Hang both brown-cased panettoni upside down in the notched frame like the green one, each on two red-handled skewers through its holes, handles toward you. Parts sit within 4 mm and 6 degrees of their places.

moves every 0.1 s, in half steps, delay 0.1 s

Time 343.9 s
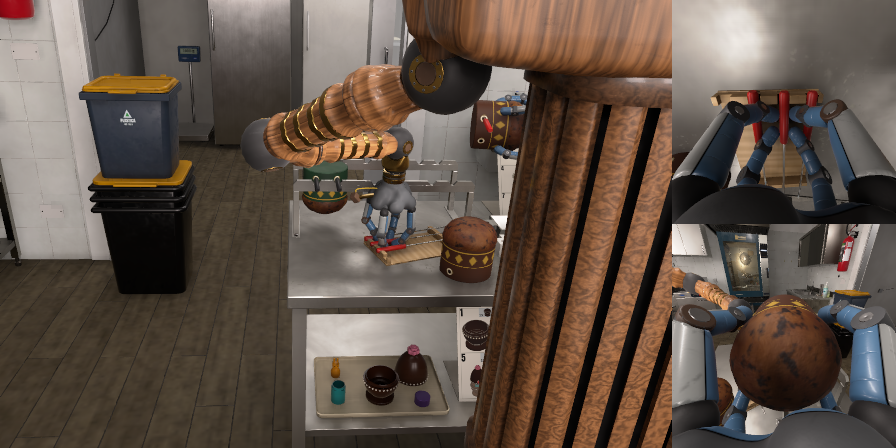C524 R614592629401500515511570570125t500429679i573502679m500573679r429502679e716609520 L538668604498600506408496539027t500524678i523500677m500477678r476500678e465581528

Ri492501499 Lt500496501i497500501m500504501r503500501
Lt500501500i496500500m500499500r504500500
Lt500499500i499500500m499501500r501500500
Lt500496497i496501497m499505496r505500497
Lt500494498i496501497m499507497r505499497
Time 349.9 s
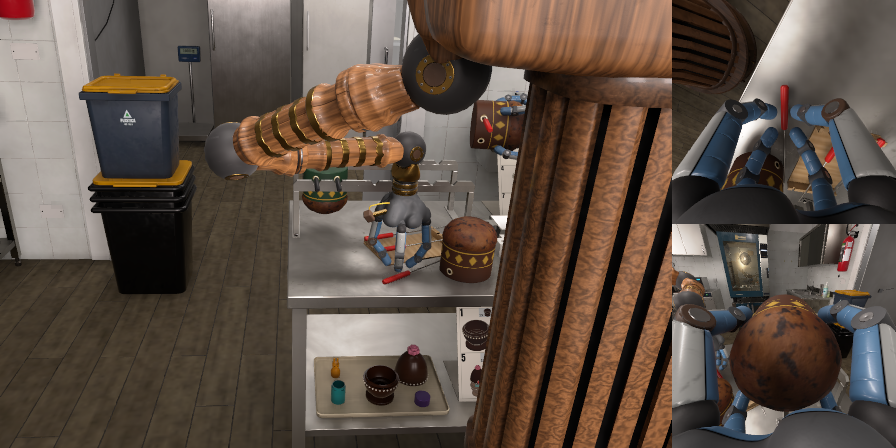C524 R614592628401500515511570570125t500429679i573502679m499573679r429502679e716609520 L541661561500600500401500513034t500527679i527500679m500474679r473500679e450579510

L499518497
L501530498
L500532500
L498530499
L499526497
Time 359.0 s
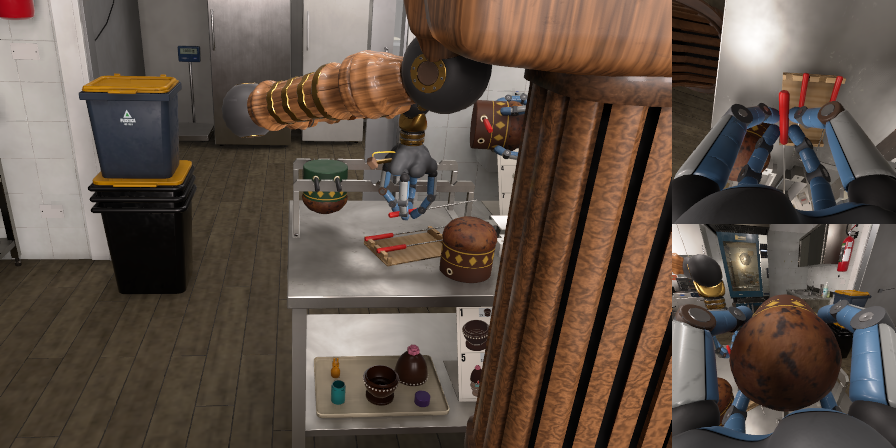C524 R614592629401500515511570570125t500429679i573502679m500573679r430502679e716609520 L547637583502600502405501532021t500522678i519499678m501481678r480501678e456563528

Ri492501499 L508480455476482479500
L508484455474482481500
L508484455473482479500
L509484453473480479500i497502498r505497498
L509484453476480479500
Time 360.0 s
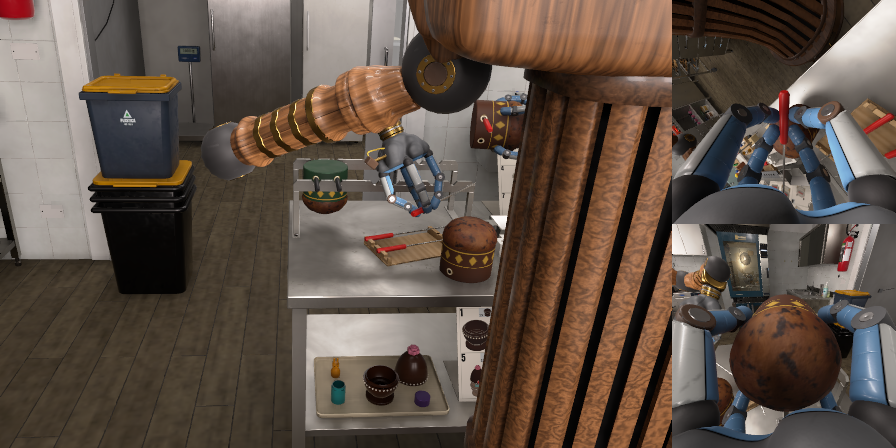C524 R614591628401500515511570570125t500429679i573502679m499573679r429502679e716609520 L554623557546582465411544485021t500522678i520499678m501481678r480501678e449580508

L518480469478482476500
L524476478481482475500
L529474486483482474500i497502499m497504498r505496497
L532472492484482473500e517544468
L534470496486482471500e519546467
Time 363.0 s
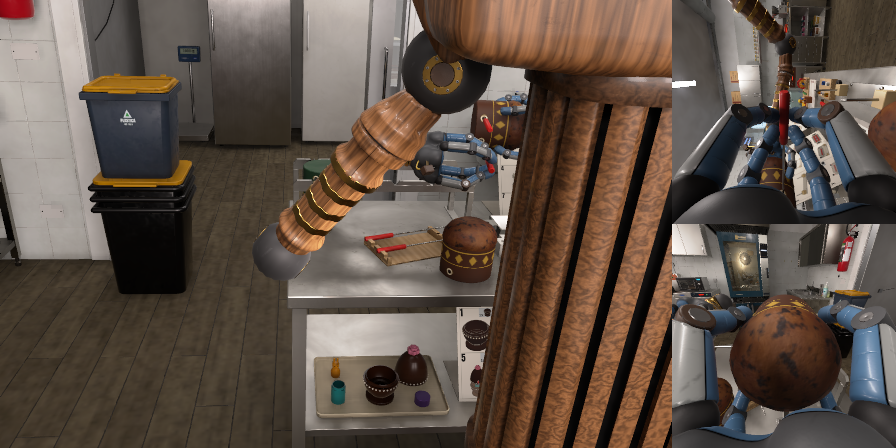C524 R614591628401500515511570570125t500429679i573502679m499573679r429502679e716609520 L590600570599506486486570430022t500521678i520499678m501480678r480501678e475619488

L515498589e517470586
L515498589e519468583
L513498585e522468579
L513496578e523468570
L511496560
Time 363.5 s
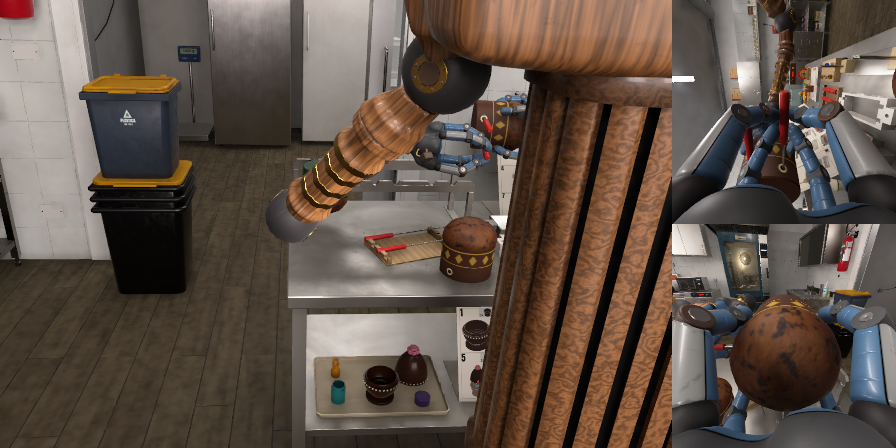C524 R614592629401500515511570570125t500429679i573502679m499573679r429502679e716609520 L594600595599506485485570430022t500521678i520499678m501480678r480501678e479610512

L505498539
L501498517
L501498503
hold
hold
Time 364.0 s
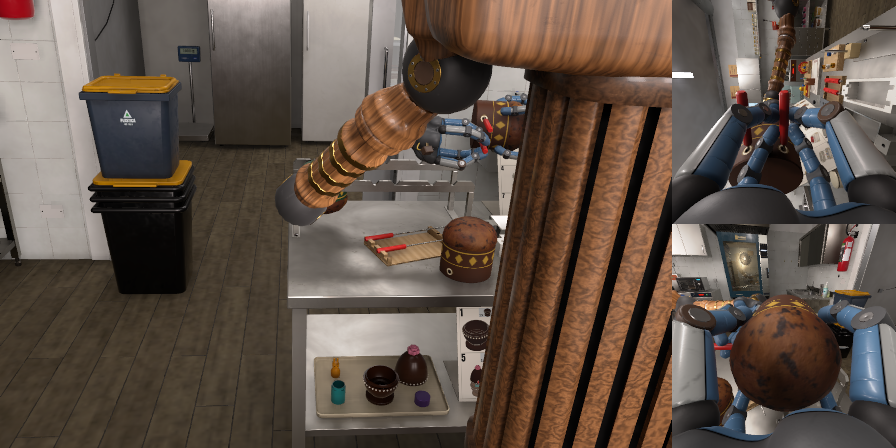C524 R614592629401500515511570570125t500429679i573502679m499573679r429502679e716609520 L595599605599506486486570430022t500521678i520499678m501480678r480501678e482607520

hold
hold
Lt500499499i499501499m498501499r502498499
L498498496t500501500i499500500m500501500r501500500
Li501500500m500499500r499500500
Lt500502500i502500500m500498500r498500500
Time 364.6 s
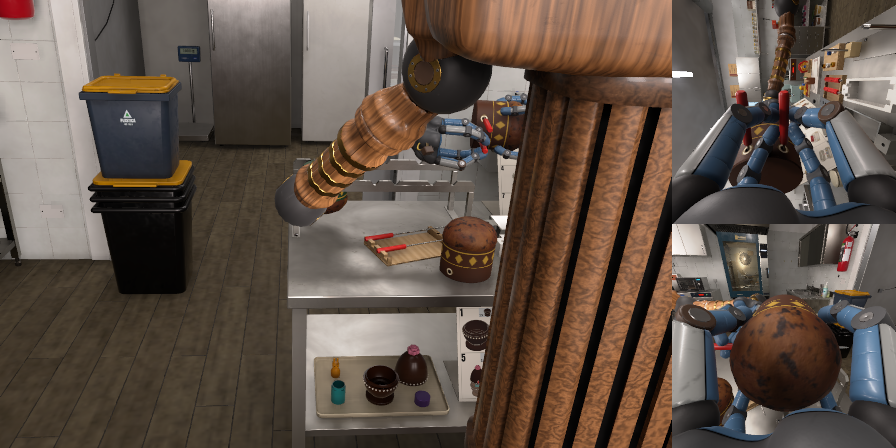C524 R614592629401500515511570570125t500429679i573502679m499573679r429502679e716609520 L595599605599506487487570430022t500522678i520499678m501480678r480501678e482607520

Lt500502500i503500500m499497500r497499500
Lt500503500i504501500m499497500r497499500
Ri492500500 Lt500503500m499496500r497499500
Lm499496500
Li501500500
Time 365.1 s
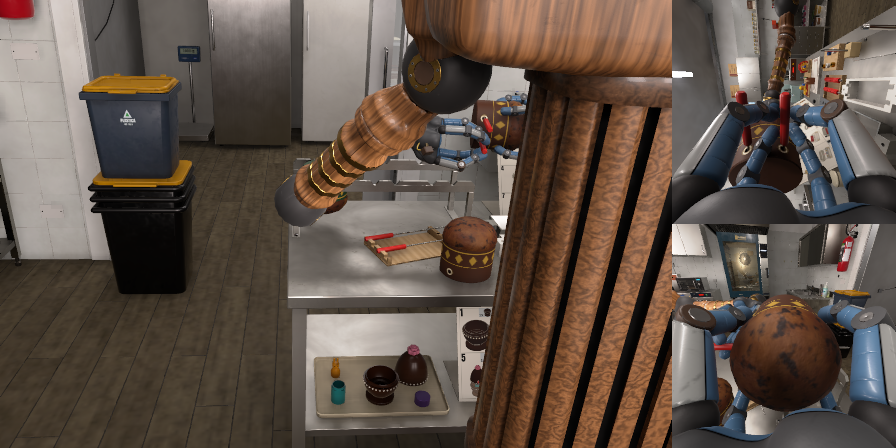C524 R614592629401500515511570570125t500429679i573502679m499573679r429502679e716609520 L595599605599506487487570430028t500525678i524499678m501478677r476501678e482607519

Rt499503499r513502498 Lm499496501
Rt499503499 L488496499
L464496503
Rt499503500r512502499 L448494513e486482507
Rt499503500 L441490528501502498500m500500501e488472521
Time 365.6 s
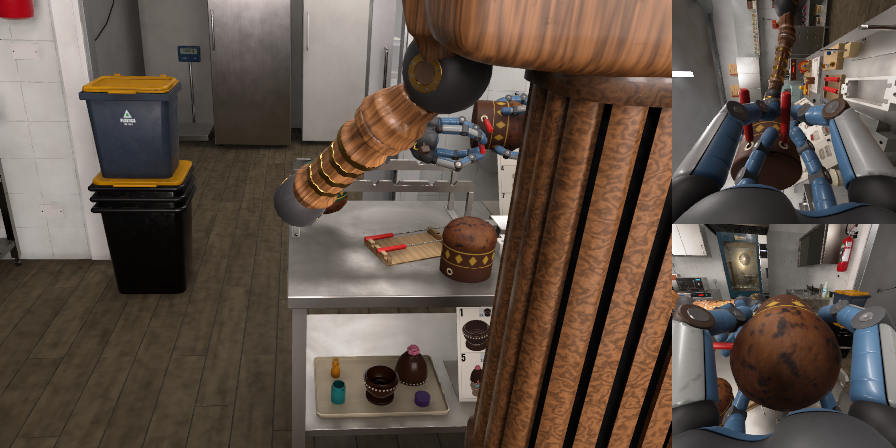C524 R614592629401500515511570570124t500429678i573502679m500573679r430502679e716609520 L592599606599506487487570430033t500527678i525499678m501474678r475500678e481607519

Rt499503500i492501500 L446488534i502500500r499500500
Rt499503500r513502499 L465488532m500500501
Rt499503500 L481490521501500498500t500500501i502501501r498500501
Rt499503500 Lt500501501
Rt499503500
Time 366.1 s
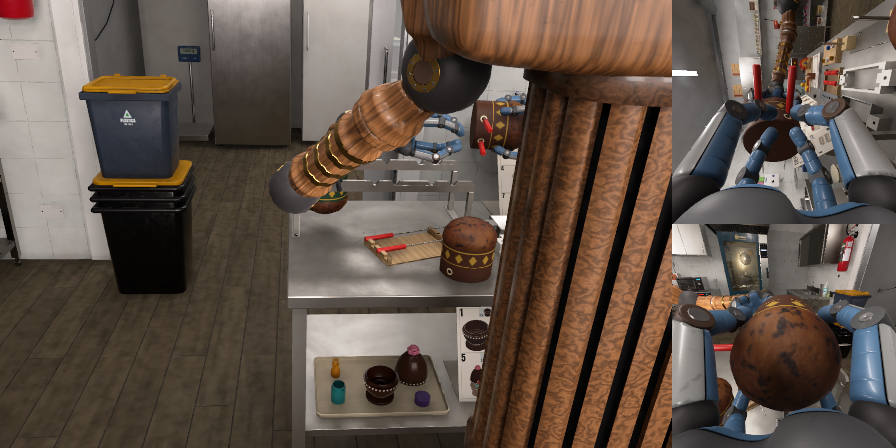C524 R614592629401500515511570570125t500429679i573502679m500573679r430502679e716609520 L580597614599504486487571431034t500527678i526499678m500473679r474500678e479601523

Rt499503500r512502499 Lr499500500
Rt499503500 L499498497
Rt499503500 L502496504t500505500i505500500m500494500r495500500
Rt499503500r513502499 L506494516498500499500t500511500i511500500m500489500r489500500
Rt499503500 L511492527499500497500t500515500i516500500m500484500r484500500
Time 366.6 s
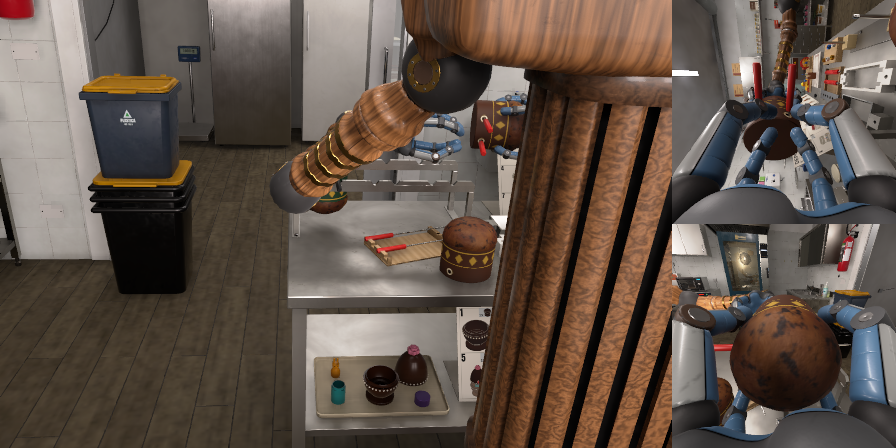C524 R614592628401500515511570571125t500429679i573502679m500573679r430502679e716609520 L580596614599504486487571431036t500528679i528500679m500473679r472500679e480601524

Rt499503500 L516488534t500517500i519500500m500482500r482500500
Rt499503500 L518486541501502496500t500518500i519500500m500481500r481500500e527468549
L519486544t500518500i519500500m500481500r481500500
L517486540499500497500t500518500i519500500m500481500r481500500
Ri492502500m499486499 L516486534t500518500i519500500m500481500r481500500
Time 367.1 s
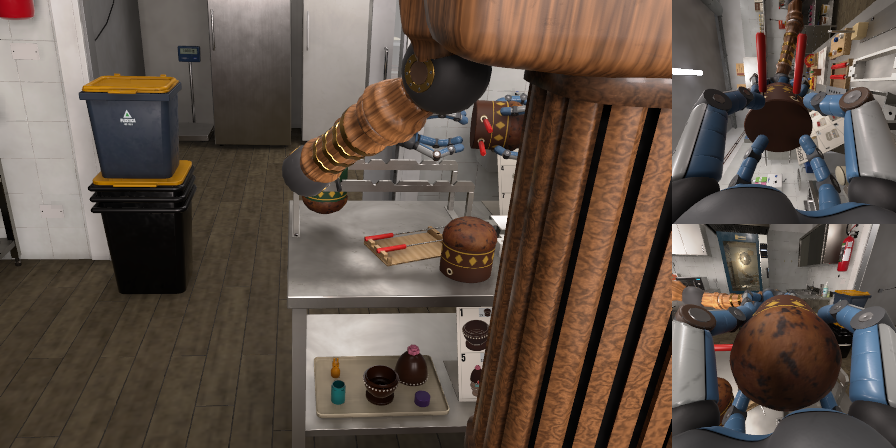C524 R614592629401500515511570570125t500429679i573502679m500573679r430502679e716609520 L584594625599501485488571431086t500554679i552500679m500448679r448500679e486595535

Ri492502499 L511490527501498498500t500518500i519500500m500481500r481500500
L507492519t500518500i519500500m500481500r481500500
Rr512502499 L504494512501498498500
hold
hold
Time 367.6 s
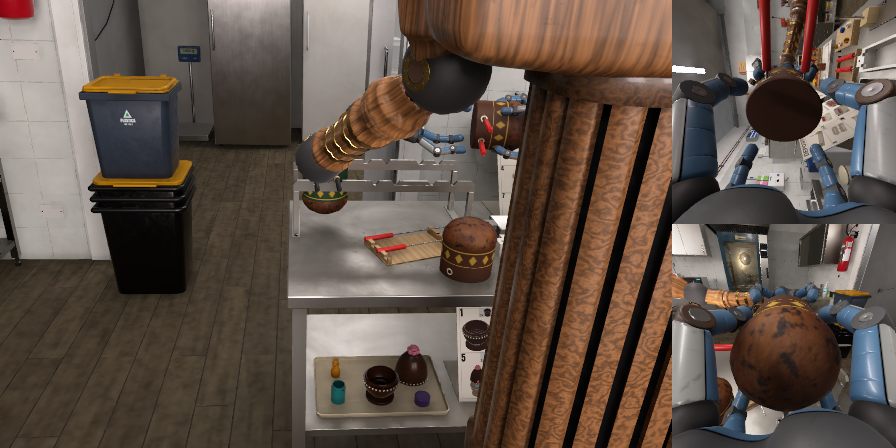C524 R614592629401500515511570570125t500429679i573502679m499573679r429502679e716609520 L587592633599500485490571431140t500581679i580500679m500421679r420500679e492590541

L498496496500500500500
hold
hold
hold
L499498494
L497498493
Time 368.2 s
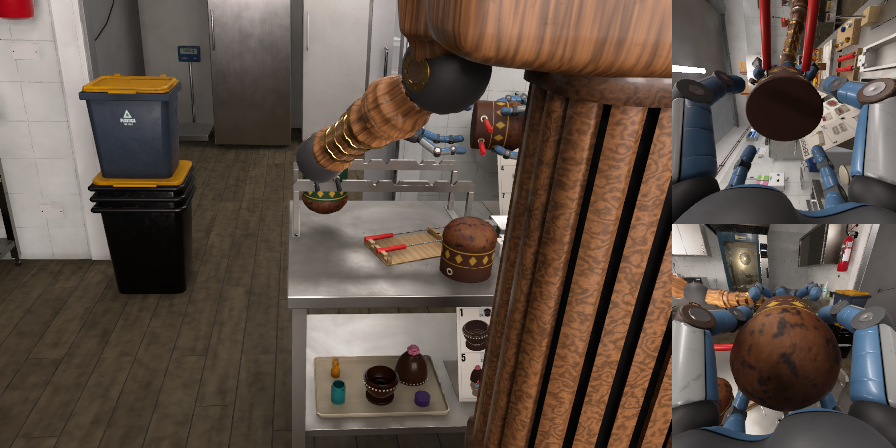C524 R614592629401500515511570570125t500429679i573502679m499573679r429502679e716609520 L587592633599500485490571431145t500583679i582500679m500418679r418500679e492590542

hold
hold
hold
L521498494
L542498492e522498510
L557498487e524500511
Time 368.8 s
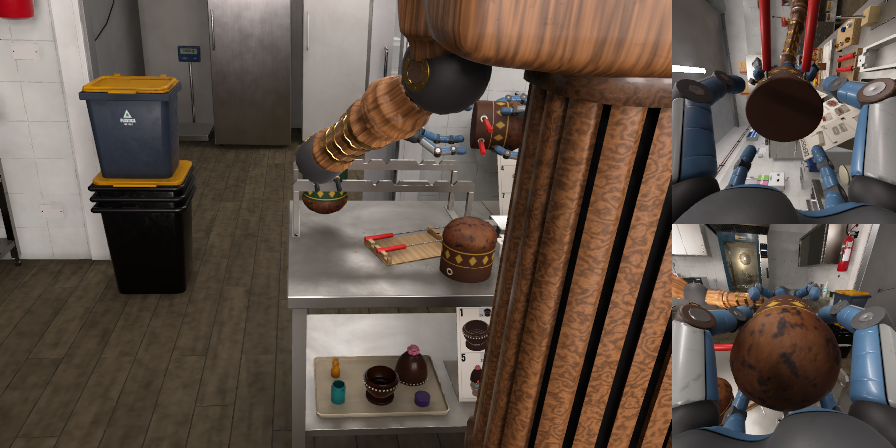C524 R614592629401500515511570570125t500429679i573502679m499573679r429502679e716609520 L589592633599499485490571431145t500583679i582500679m500418679r418500679e493591541

L562498486e525504509
L552498487e525506509
L534498492e519502508
L516498494e513498506
Le508498506
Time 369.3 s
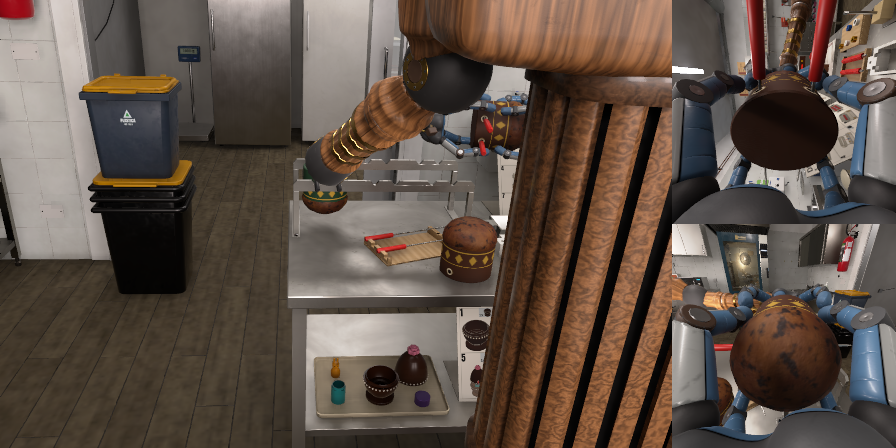C524 R614592629401500515511570570125t500429679i573502679m499573679r429502679e716609520 L603592631599500485490571431145t500583679i582500679m500418679r418500679e497592542

hold
hold
Lt500495500i498500500m500503500r502500500
Lt500493500i495500500m500505500r504500500
hold
Lt500498500i495500500m500505500r504500500
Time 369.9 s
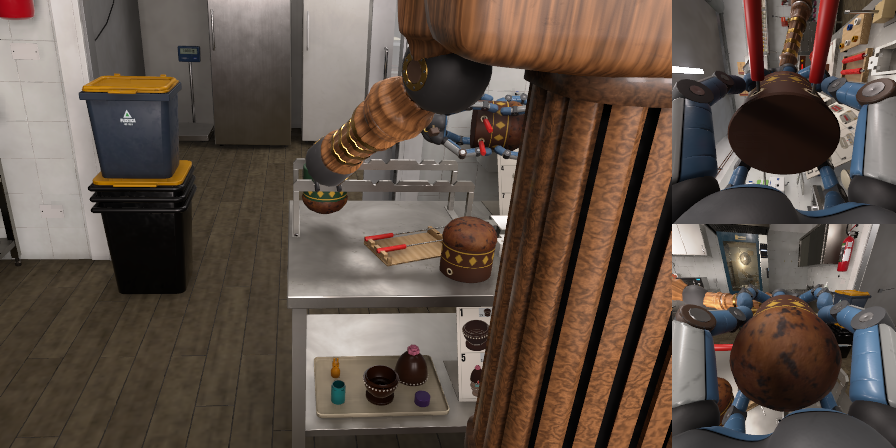C524 R614592629401500515511570570125t500429679i573502679m499573679r429502679e716609520 L603592631599500485490571431139t500579679i581500679m500420679r419500679e497593542

Li495500500m500505500r505500500
Li495500500m500505500
Lt500499500i495500500m500505500r505500500
Lt500497500i495500500m500505500r505500500
Ri492501500m500486499 Li495500500m499500500r505500500
Lt500496500i501500500r500499500
Lt500496500i501500500r499500500
Lt500496500
Rt499502499r513502498 Lt500499500i495500500m500505500r505500500
Rt499502499r514502498 Lt500496499i490500499m500510499r510500499
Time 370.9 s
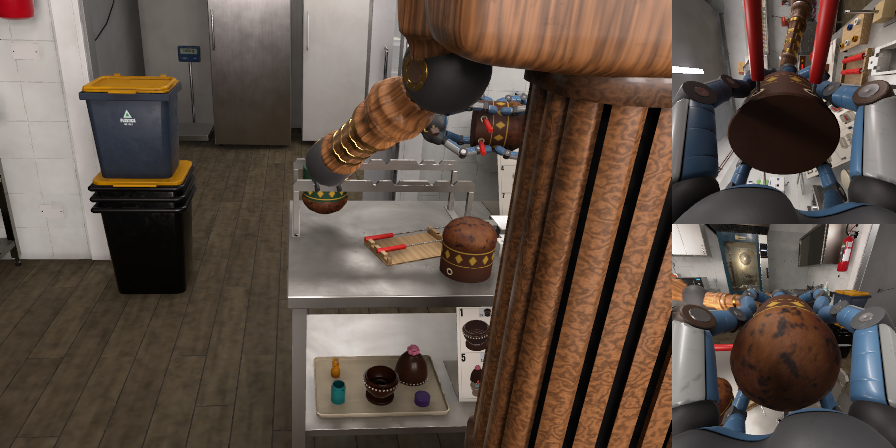C524 R614592629401500515511570570125t500429679i573502679m499573679r429502679e716609520 L603592631599500485490571431126t500572679i573500679m500427679r427500679e497593542

Lt500492499i485500499m500515499r515500499
Rt499503500r512502499 Li487499499r513500499
hold
Rt499502500i493501499 Lm500512499
Rt499502500m500485499r513502499
Rt499502500
Rt499502500
R499498497i495501500m500489499r510501499
Rt500501500i498500500m500496500r503501500
Rt500499500i501500500m500501500r499500500
Rt500498500i501500500m500501500r499500500 L498496496
Rt500497500i502500500m500502500r499500500
Rt500497500i503500500m500502500r499500500
Rt500494500i506500500m501505500r494499500
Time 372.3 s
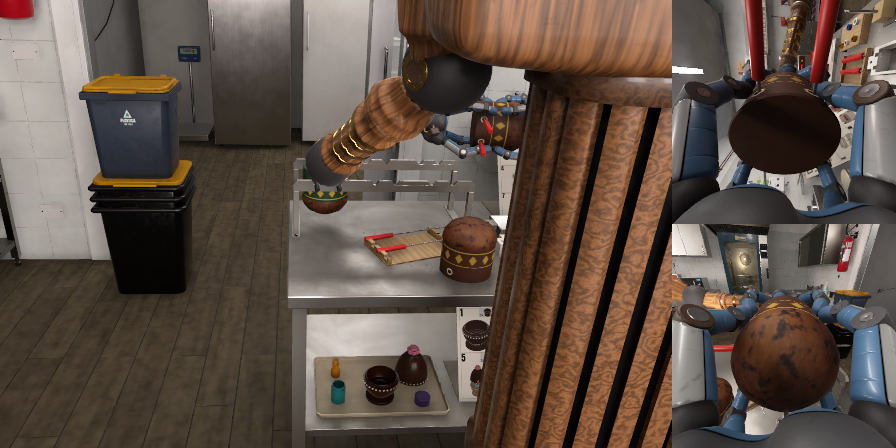C524 R614592629401500515511570570129t500428679i574502679m499576679r427503679e716609520 L604592631599500485490571431123t500572679i571501679m499429679r428501679e497593542

R498498496t500489500i511499500m501510500r488498500
Rt500488500i510498500m501510500r486498500 L498496496499500497500
Rt500492500m500506500r492498500
Li489498499m502511499r513498499
hold
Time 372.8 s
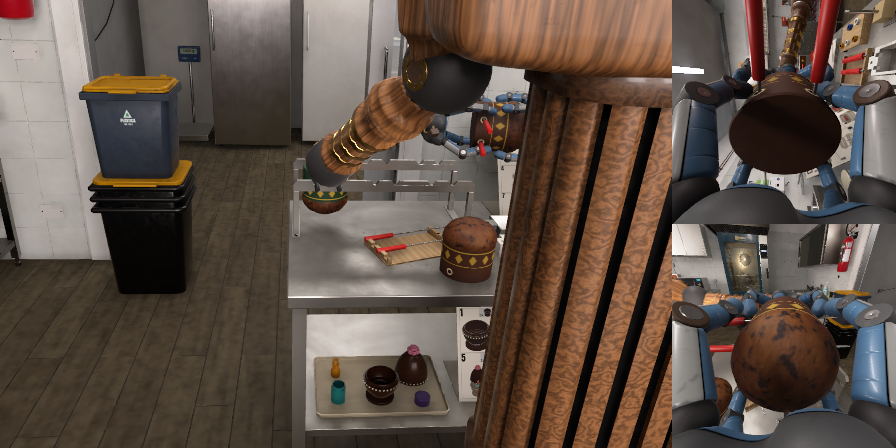C524 R614592629401500515511570570152t500415679i585501679m500586679r414500679e716609520 L603592630599499485490571431123t500572679i571501679m499429679r428501679e497593542

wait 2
R502498497
R522498493
R548498489 L495494497
R575496485e524492482 L477494499500500500500
R588496479501498498500e531486482 L458496506501500503500
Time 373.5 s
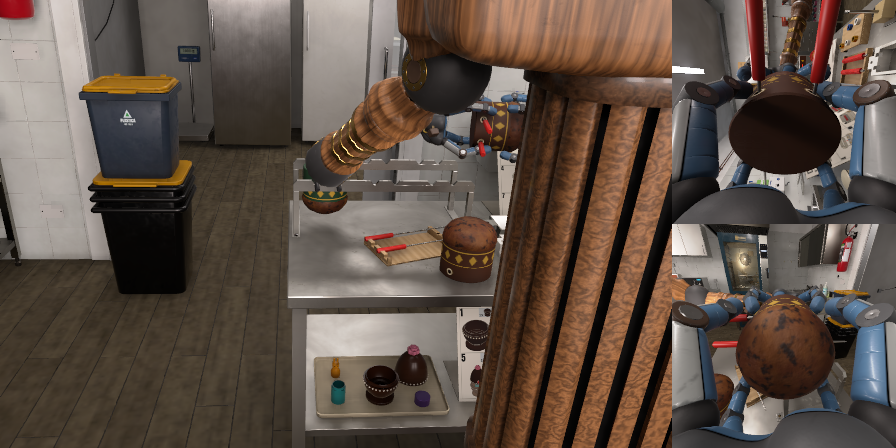C524 R619592628401500515511570570152t500415679i585501679m500586679r414500679e717610517 L603592631599499485490571431123t500572679i571501679m499429679r428501679e497593542

R572500476503490492500 L453494509501498513500
R541504474503484485500 L458492513502498523500
R507504476504480483500 L471490514502498530500
R486504478505476482500 L481492514501496534500e473434526
R476504479505476482500 L484490513500496536500e475428527
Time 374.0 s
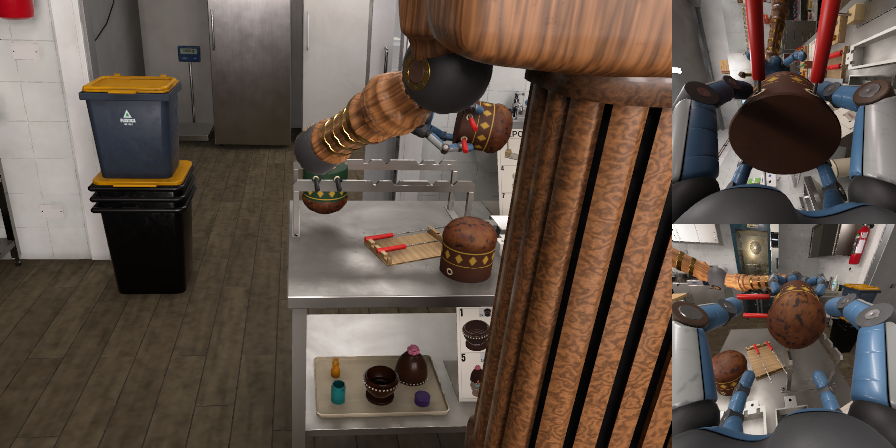C524 R635593623401507508510568573152t500414679i585501679m500586679r414500679e725604516 L594592634598512486482570431123t500572679i571501679m499429679r428501679e490585544

R476504479505478482500 L484488513501496534500e484428528
R474506478504478479500 L487488513503496536500
R477504477504478479500 L488488511503496535500
R477504477505478482500 L485492512501496534500
R476504479505478482500 L485490512501496534500
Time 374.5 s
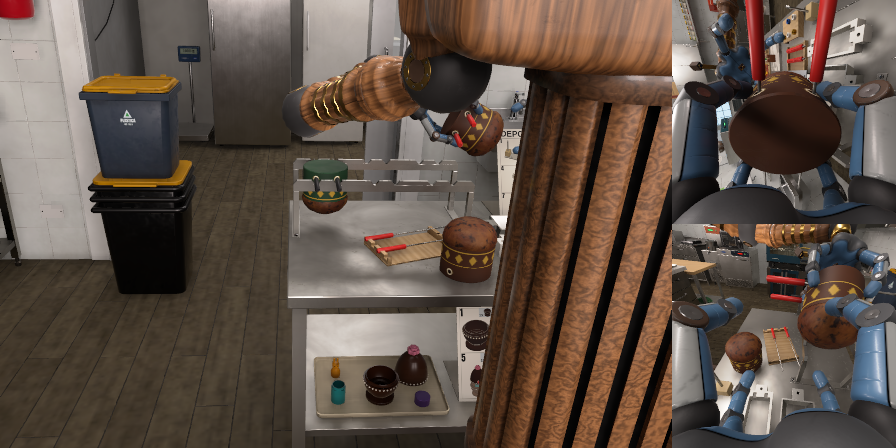C524 R628596616404526486505563578152t500415679i585501679m500586679r414500679e727593527 L589592639587548491460560431123t500572679i571501679m499429679r428501679e484566550

R474506478505478482500 L487490513503496535500e513422531
R475506476505478482500 L488490514503496536500
R477504477505480482500e489456545 L488490514501496534500
R477504477505480482500 L488490511500496536500
R477506477505478482500 L487490513503496536500
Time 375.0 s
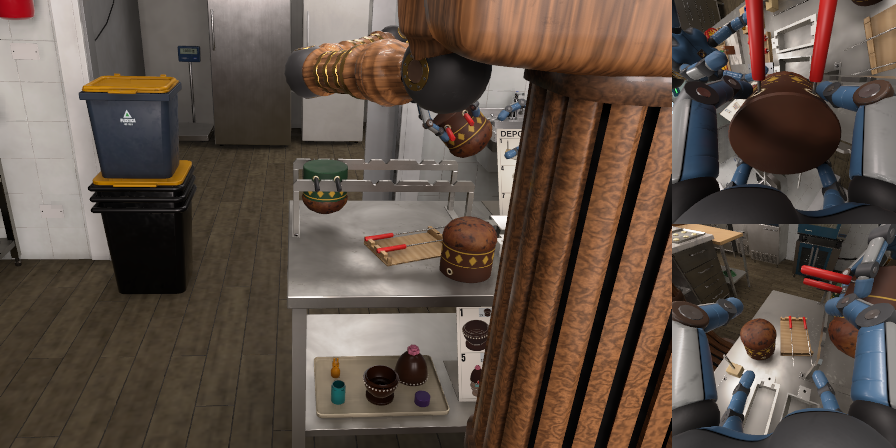C524 R623598610414541470499559581152t500414679i585501679m500586679r414500679e725583537 L586592643569572494446546430123t500572679i571501679m500429679r428501679e486546556

R474506478507478483500 L488490514503496536500
R474504478508478481500 L488490514503496536500
R475506476508478481500 L488488511502496537500e562442527
R473506475510478485500 L488488511502496537500e567444523
R473504475512478486500e474472536 L489490512503496536500e572452522
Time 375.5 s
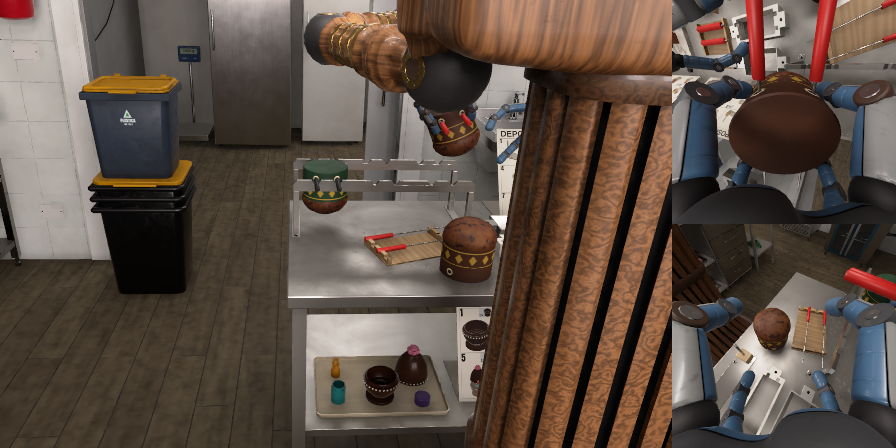C524 R617601604432558456491554584152t500414679i585501679m500586679r414500679e720573547 L581591648537593497435524428123t500572679i571501679m500429679r428500679e496529562

R475506476512478486500 L488494514503496536500e577464522
R475504476512478486500 L491496513503496536500e580472520
R473508475513480487500 L492528509502496530500e571498516
R473504475515480488500 L494556506502498523500e557518512
R473506475515478488500 L493574503501500513500e539536509
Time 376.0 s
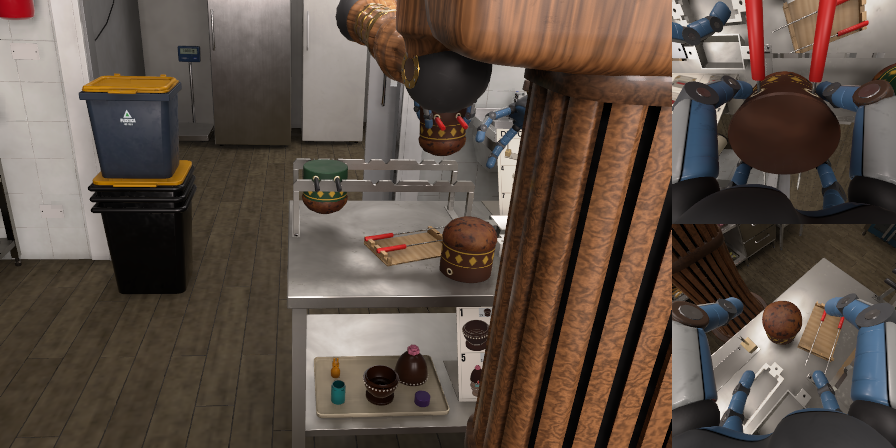C524 R611604598450571451480546587152t500414679i585501679m500586679r414500679e715566554 L578594653506600500433504425123t500572679i571501679m500429679r428500679e513520567

R473506475517478489500 L497578498e523550508
R473506475518480491500 L496580495e517550507
R474506473517480492500 L497580493e520552506
R476506474516478491500 L499576494e519552503
R475504476516478491500 L499570497e522548503
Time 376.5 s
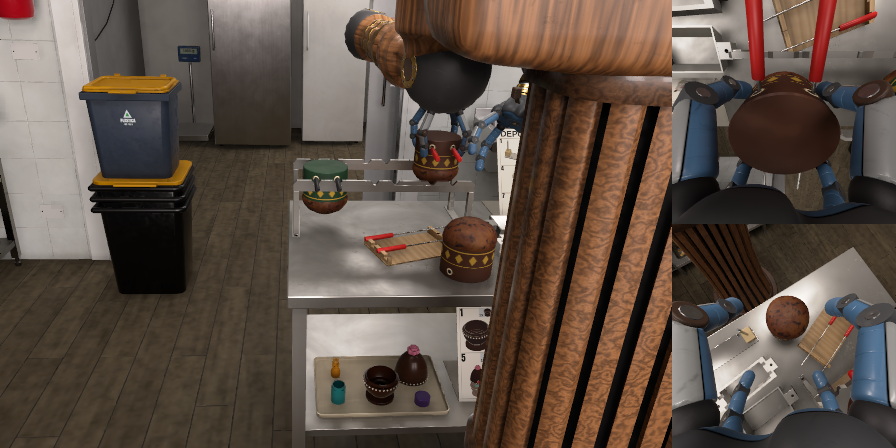C524 R604607592466582454466534587152t500414679i585501679m500586679r414500679e710561559 L577617653500600500433500425123t500572679i571501679m500429679r428500679e517531568

R475506476517478492500 L498556496e521538502
R476508474517480492500 L499538494e521532504
R476504474517480492500 L499510497e516516501
R476506472517478492500 L499498494e513510502
R474506473517478492500 Le513504502
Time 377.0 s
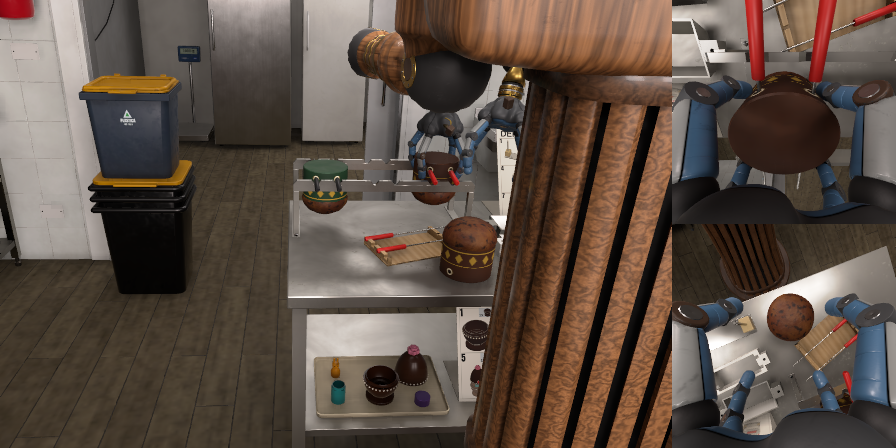C524 R599609586482591463450524583152t500414679i585501679m500586679r414500679e704556564 L577631653500600500433500425123t500572679i571501679m500429679r428500679e518539568

R476510474516480491500
R477514477517480492500
R479518477518478495500 L499496497i488497499r512500499
R481520478518478495500
R481524478518480495500
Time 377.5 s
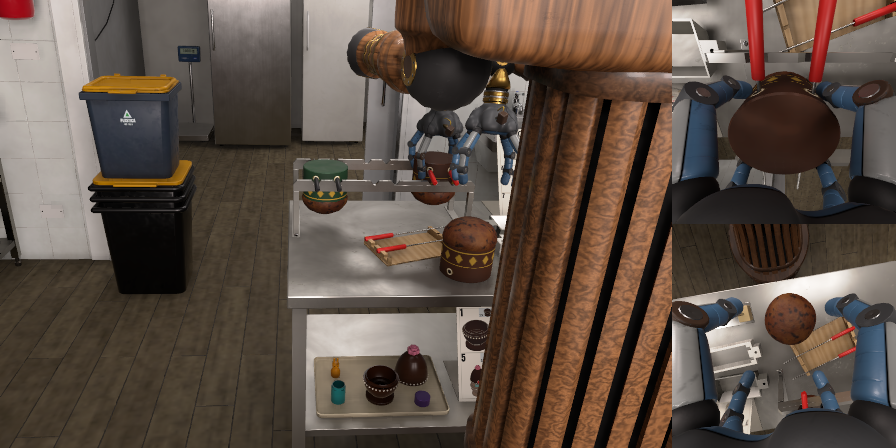C524 R593613580495597476435515574152t500414679i585501679m500586679r414500679e696552568 L577631653500600500433500425123t500572679i571500679m500429679r428500679e518539568

R481530478517478497500
R484536480517478499500
R486540481519480501500
R488540482517480499500e488508504
R490534486514482500500e491506503
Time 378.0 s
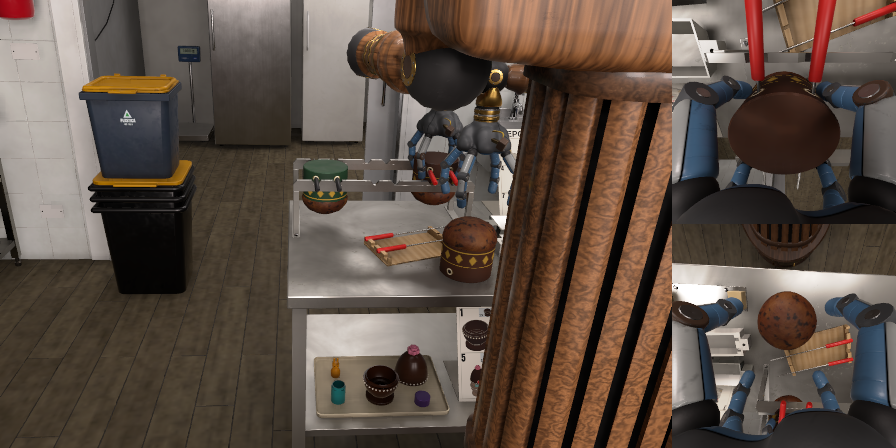C524 R589623576500600493421505561152t500414679i585501679m500586679r414500679e692553569 L577631653500600500433500425124t500572679i571500679m500428679r428500679e518539568

R494524491511488502500e496510499
R497512493e501506498
hold
R501498498500500500500
R499498497
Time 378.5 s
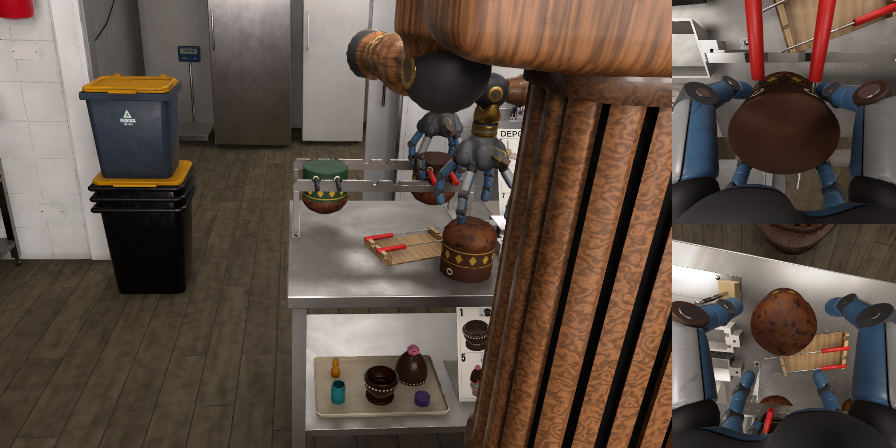C524 R587629574500600500415500553152t500414679i585501679m500586679r414500679e691554570 L577631653500600500433500425124t500572679i571500679m500428679r428500679e518539568

R499502497 L499496497
R499520497 L499506497499498502500
R501544498 L499518497
R501562498 L499522497
R499572497 L499518497e521514502
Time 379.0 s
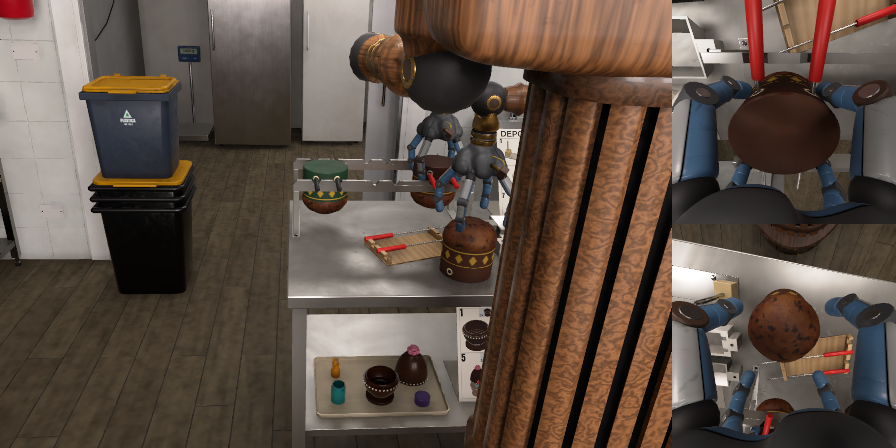C524 R587636574500600500415500553152t500414679i585501679m500586679r414500679e690557569 L577635653499600499434499425124t500572679i571500679m500428679r428500679e520541568

R499574497 L499512497e521510502
R501570496 L499508497e517512499
R501554496 L499504494e514512500
R499536497 Le515508503
R501518498
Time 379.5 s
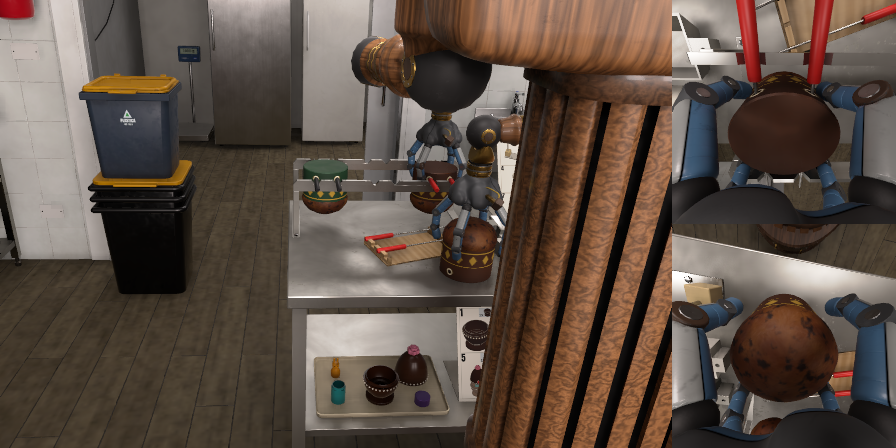C524 R587654574500600500415500553152t500414679i585501679m500586679r414500679e689567566 L577638653500600500434499425124t500572679i571500679m500428679r428500679e521543568

hold
hold
L499496497
Rt500505500i498499500m500498500r502500500 L499500497t500495500i491498499m500510499r509500499
Rt500507500i496499500m500496500r505500500 Lt500498500i497499500m500503500r503500500
Lt500501500i501500500m500499500r499500500
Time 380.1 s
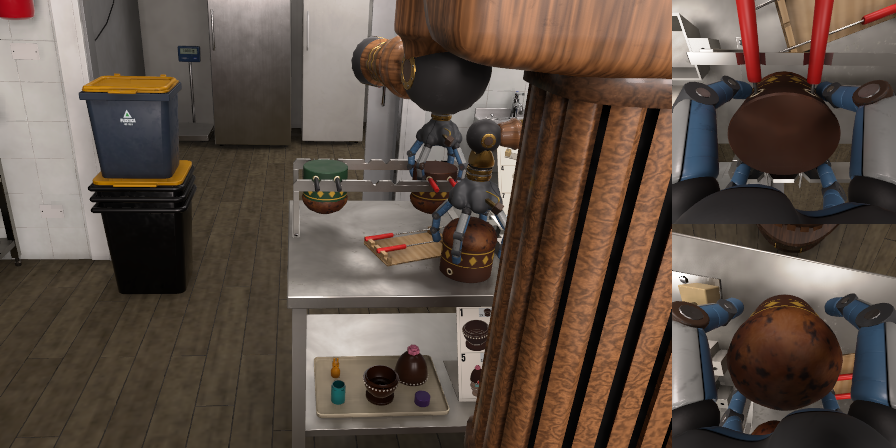C524 R587656574500600500415500553149t500417679i585500679m500585679r414500679e690569566 L577638653500600500434499425124t500572679i571500679m500428679r428500679e521543568

Rt500502500i496500500m500495500r505500500 Lt500501500i501500500m500499500r499500500
Ri496500500m500495500r505500500 Lt500502500i502500500m500498500r498500500
Ri496500500r505500500 Lt500502500i502500500m500498500r498500500
Rt500501500i495500500m500495500r505500500 Lt500505500i505500500m500495500r495500500
Rt500502500i495500500m500495500r505500500 Lt500507500i507500500m500494500r494500500
Rt500503500i495500500m500495500r505500500 Lt500505500i505500500m500496500r496500500
Rt500503500i495500500m500495500r505500500 Lt500502500i502500500
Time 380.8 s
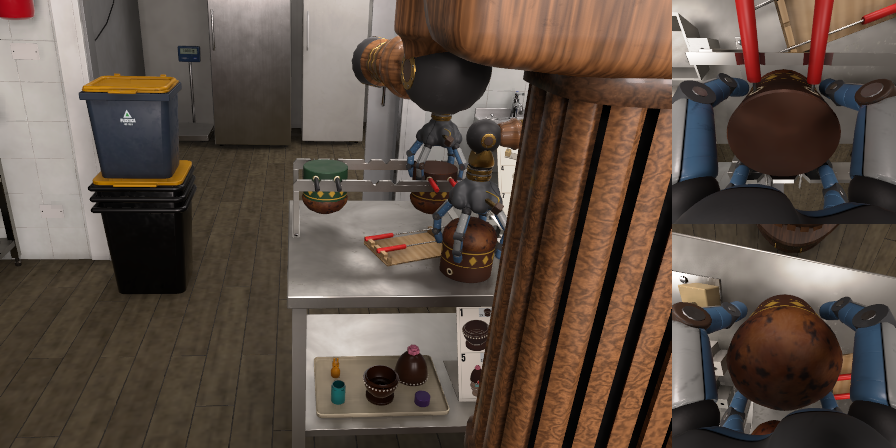C524 R587656574500600500415500553136t500421679i577500679m500577679r424500679e690569566 L577639654499600500434499425136t500578679i578500679m500422679r422500679e521543568

Rt500504500i495500500m501500500r501500500
R499498497t500504500i500501500r499500500 Lt500499500
Rt500505500i501500500m500501500r499500500
Rt500505500
Rt500502500i496500500m500496500r504500500
Rt500504500i490500500m500490500r509500500
Rt500508499i486500499m500485499r514500499
hold
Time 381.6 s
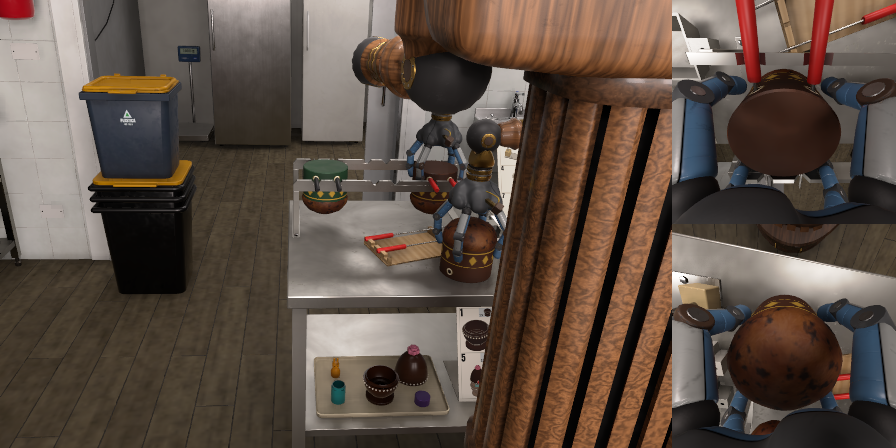C524 R587656574500600500415500553128t500427679i573500679m500574679r426499679e689569566 L577639654499600500434499425139t500580679i580500679m500421679r421500679e521543568

L499494497
Ri488501499r512501499 L499476497
L499454497
L498434496
L498422496e502462504
L501420496e507460504
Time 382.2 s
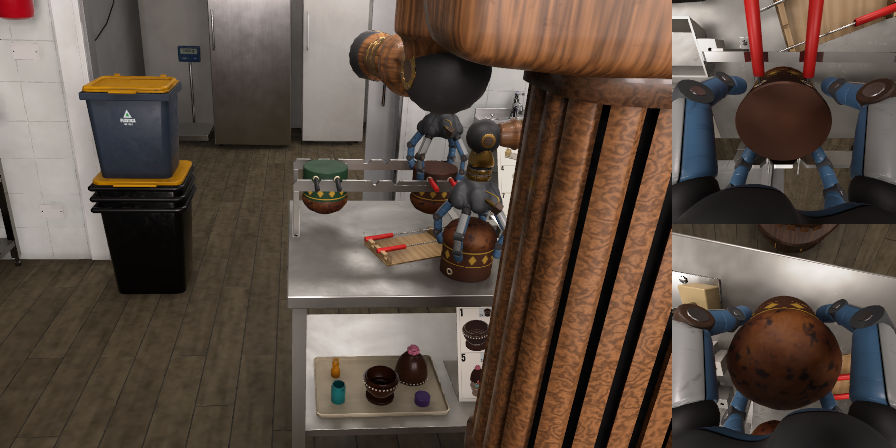C524 R587656574500600500415500553125t500428679i572500679m500573679r428500679e689569566 L577630654499600500434499425139t500580679i580500679m500421679r421500679e519539568

Re496494502 L502426497e508464503
L499442497
L498460499
L499482497
L499492497
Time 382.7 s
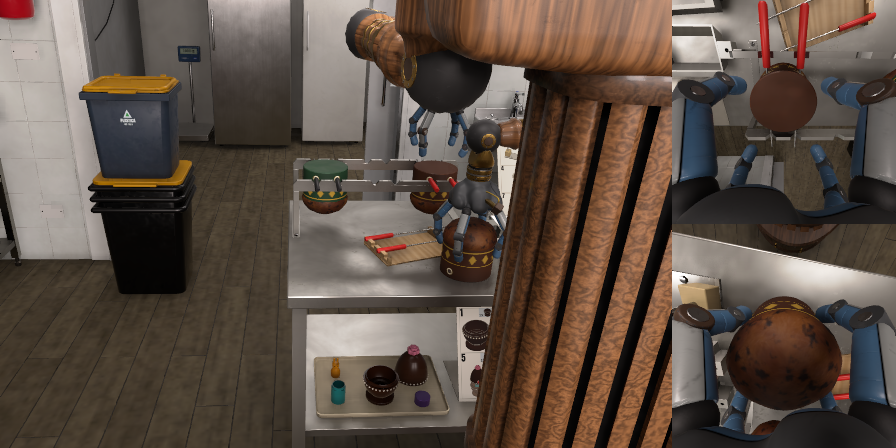C524 R587656574500600500415500553125t500429679i571500679m500573679r428500679e689568566 L577613653499600500434499425139t500580679i580500679m500421679r421500679e517529568

hold
hold
R499472497 Lt500498500i498500500m500503500r502500500
R499446497499502502500 L499498494500502500500t500492500i492500500m500508500r508500500
R501424496494508506500 L491500484501508503500t500489500i488500500m500512500r512500500
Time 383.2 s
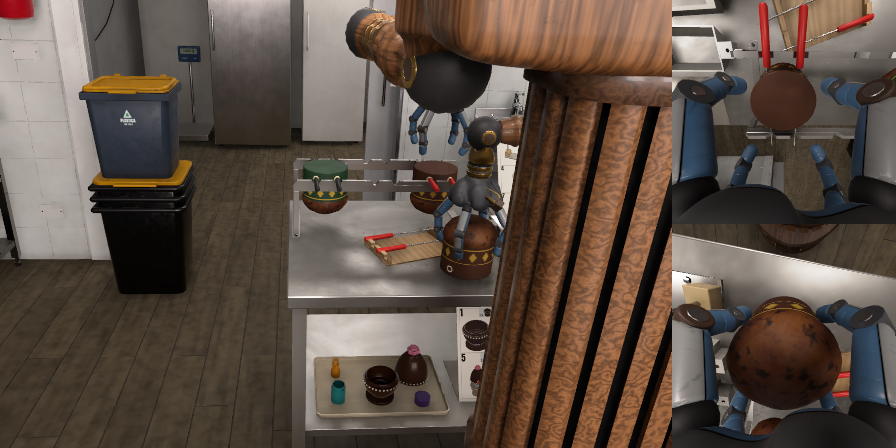C524 R587652574500600500416500554124t500429679i571500679m500573679r428500679e690567566 L577612653499600499434499425137t500579679i579500679m500422679r421500679e517529568

R501410491488514511500e528478497 L483502472502516504500t500490500i488500500m500512500r512500500
R501414488484518516500e538488489 L476504460503524507500t500490500i488500500m500512500r512500500
R502426487481522518500e541506482 L470504451502530508500t500489500i488500500m500512500r512500500
R504432486478524519500e544514477 L466506446502534511500t500488500i488500500m500512500r512500500
R504432486477524521500e543514476 L464506445502534511500t500488500i488500500m500512500r512500500
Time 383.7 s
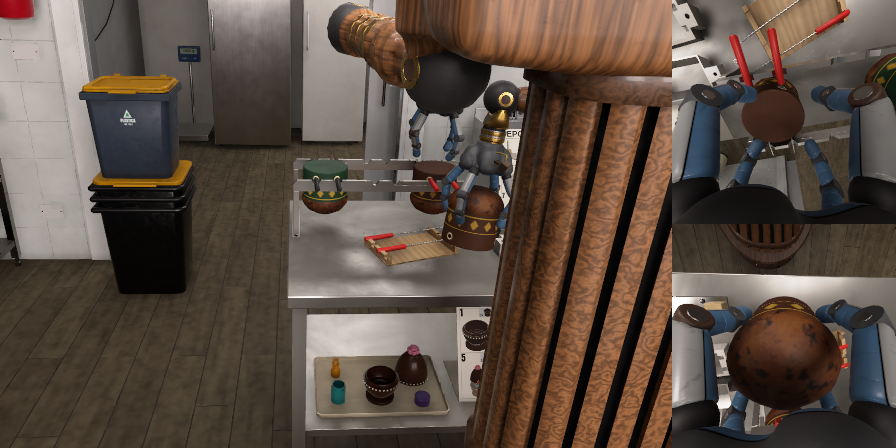C524 R587631572486598488426498567124t500429679i571500679m500573679r428500679e699564564 L571614644493600503420496441103t500562679i562500679m500439679r439500679e507526566

R504432486478524522500e542516473 L466506446502534511500t500487500i487500500m500512500r513500500
R502432487479524520500e538522472 L464508445501536510500t500487500i487500500m500512500r513500500
R502432487479524520500e535520473 L466508443502536508500t500487500i487500500m500512500r513500500
R503434485478522522500e533522472 L463508444503534509500t500487500i487500500m500512500r513500500
R504436486478522522500e531526468 L463508444505534511500t500487500i487500500m500512500r513500500e460482478
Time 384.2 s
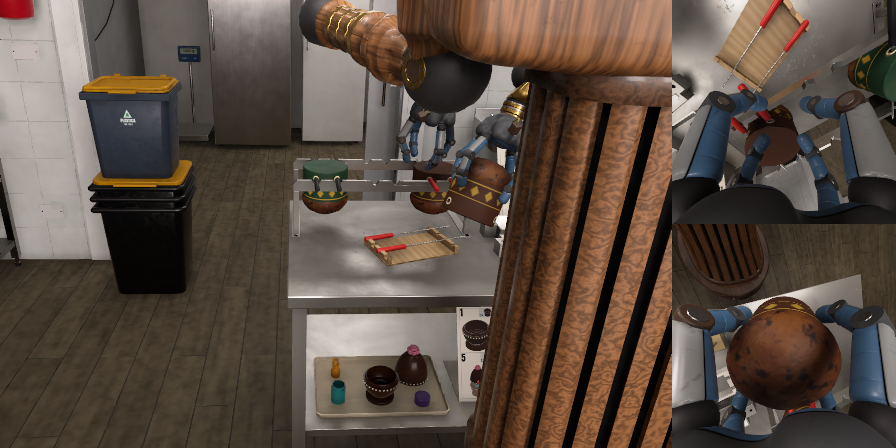C524 R587615568465590476442500582124t500429679i571500679m499573679r428500679e710568556 L562616631486599509406490468069t500544679i545500679m500455679r456500679e492522560

R506438492477524521500e528528468 L464506445506534509500t500487500i487500500m500513500r513500500e458480477
R509446501477524521500e525530466 L466506443504534508500t500494500i494500500m500512500r506500500e456484476
R511456509479522520500e524536463 L466508443504534508500t500495499i493500499m500506499r507500499
R514464522479522520500e523538462 L464508445507534507500i496500499r504500499
R518472531478524522500e519542460 L463512444507534507500t500494498i492500497m500505497r508500497
